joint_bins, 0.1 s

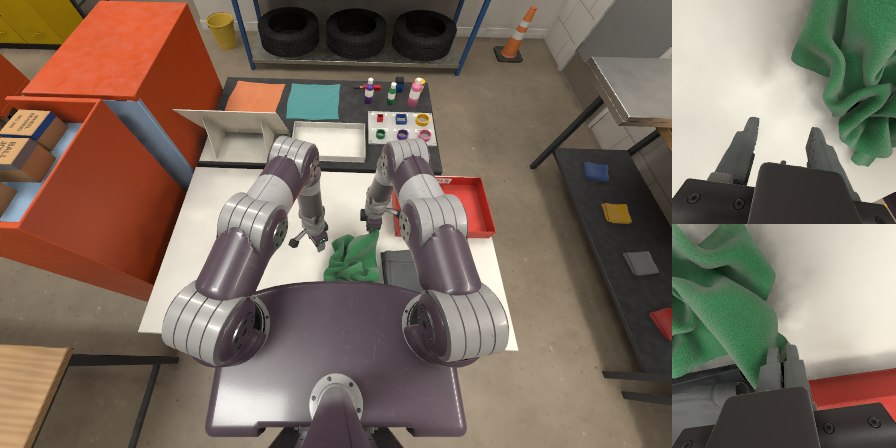R joints -8 84 4 81 0 11 -82, 465 -132 99, 1 0 -100, 100 0 1, 7. L joints -19 80 6 94 -10 1 -27, 399 72 106, 0 0 -100, -83 -55 0, 53. Torso joints 970. Base. Head 0 63. Camera 7 0 1026, 45 0 -89, 0 -100 0

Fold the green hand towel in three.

128 128 128 128 128 128 128 18 126 132 126 122 142 133 115 135 128 128 128 128 128 128
